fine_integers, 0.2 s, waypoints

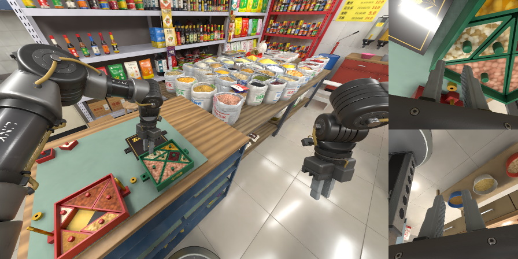R 301 -379 170, -40 -7 -91, 18 -98 0, 24. L 535 219 93, -26 16 -95, -53 -85 1, 24. Base. Camera 134 -1 572, 75 0 -66, 0 -100 0
30075,-37935,16969,30230,2781,-6457,2438,53499,21857,9339,-29111,8299,4587,2408,0,0,0

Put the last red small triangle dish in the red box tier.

30094,-37844,17012,30209,2781,-6457,2438,54389,27982,9374,-27686,10964,4852,2408,8,0,2
